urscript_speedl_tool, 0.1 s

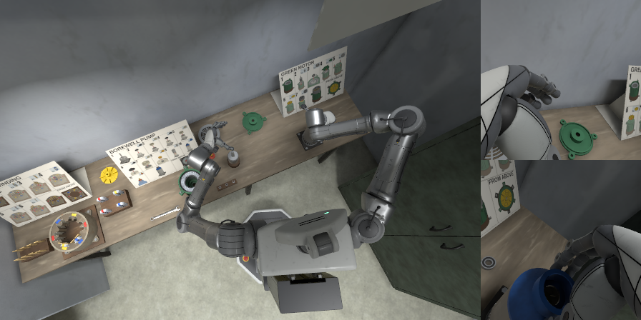R 403 1216 546, 0 100 1, 90 0 44, 55, tips 12 13 134, 31 82 136, 8 86 136, -11 46 61. L -69 1146 455, 73 64 24, 32 -1 -95, 104, tips 8 15 130, 25 -117 132, 7 -117 133, -12 -118 128. Base. Camera 1436, -1 96 28, 100 1 0

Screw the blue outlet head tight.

speedl(in_tool([0.005, -0.002, 0.000, 0.00, 0.00, 0.00]), a=5) # right
rq_move(84) # right
set_thumb([0.000, 0.000, 0.000]) # right
set_index([-0.017, 0.024, -0.004]) # right
set_middle([0.000, 0.000, 0.000]) # right
set_ring([0.000, 0.004, 0.017]) # right
speedl(in_tool([0.000, 0.000, 0.000, 0.00, 0.00, 0.00]), a=5) # left
rq_move(0) # left
set_thumb([0.000, 0.000, 0.000]) # left
set_index([0.000, 0.000, 0.000]) # left
set_middle([0.000, 0.000, 0.000]) # left
set_ring([0.000, 0.000, 0.000]) # left
set_base([0.000, 0.000, 0.00])
